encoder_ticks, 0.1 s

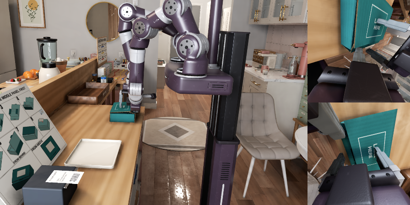R joints -2 54 10 130 0 -19 -90, 330 -182 67, 7 0 -100, 100 2 7, 94. L joints -32 29 77 72 123 44 -89, 293 -111 65, 3 -71 -70, 0 -70 71, 0. Torso joints 905. Base. Camera 216 1204 498, -1 -96 -28, -100 0 4
2030,2658,2167,3531,2048,1836,1029,94,1683,2374,2930,2862,3446,2552,1036,0,905,0,0,2048

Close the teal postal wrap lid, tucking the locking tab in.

2031,2673,2169,3517,2047,1838,1029,94,1681,2386,2922,2856,3439,2544,1047,0,904,0,0,2048
